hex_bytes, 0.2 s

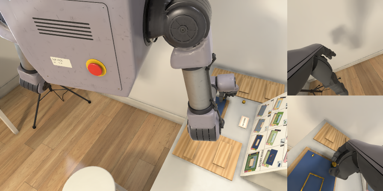R 364 835 753, 0 100 -1, 58 1 82, 20, tips 15 29 125, 22 64 125, 5 64 126, -11 40 66, -27 38 59. L -374 726 1042, 0 100 0, -29 0 -96, 96, tips 15 12 123, 26 -105 124, 5 -106 125, -16 -106 122, -40 -102 103. Base. Camera 1619, -4 73 69, 100 5 0

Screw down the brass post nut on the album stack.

7FA7FC8007FE7F530DC9B800800800800800800800800800800800800800800800800800800800800800000800800800800800800800800800800800800800800800800800800
